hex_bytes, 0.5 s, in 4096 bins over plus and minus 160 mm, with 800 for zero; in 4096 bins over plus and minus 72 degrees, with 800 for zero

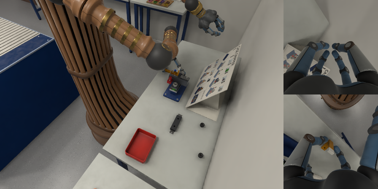R 173 822 918, 0 100 0, 50 0 87, 33, tips 0 -26 179, 146 0 158, 0 27 179, -143 0 160. L 531 608 1055, 79 60 -8, 32 -29 90, 19, tips 0 19 179, 20 0 179, 0 -19 179, -19 0 179. Base. Camera 845, 0 78 63, 100 0 0

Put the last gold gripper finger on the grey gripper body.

80180382E800800800E4780086C806800800800800782805818800818800800800800800800E6B800800800800800800800800800800800800800800800
